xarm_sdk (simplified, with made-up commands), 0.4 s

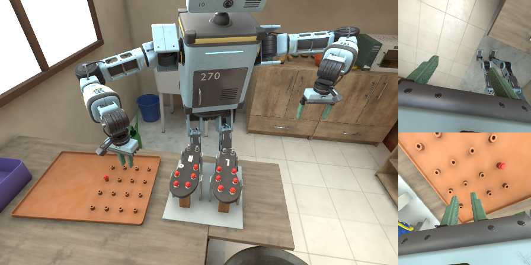R 389 -457 131, -2 -1 -100, -50 -86 2, 25. L 377 330 248, 0 0 -100, -20 -98 0, 100. Base. Camera 1040 -307 768, -77 17 -62, 20 98 1
right.set_servo_cartesian([389.5, -457.4, 130.6, 178.8, 0.6, -30.3])
right.set_gripper_position(191)
left.set_servo_cartesian([377.1, 330.4, 248.3, -179.8, 0.3, -11.7])
left.set_gripper_position(774)
base.move(0.0, 0.0, 0.0)

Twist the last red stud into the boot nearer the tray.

right.set_servo_cartesian([361.2, -539.7, 88.7, 179.1, 1.0, -19.1])
left.set_servo_cartesian([377.2, 330.4, 248.3, -179.7, 0.3, -11.7])
base.move(0.0, -0.2, 0.0)
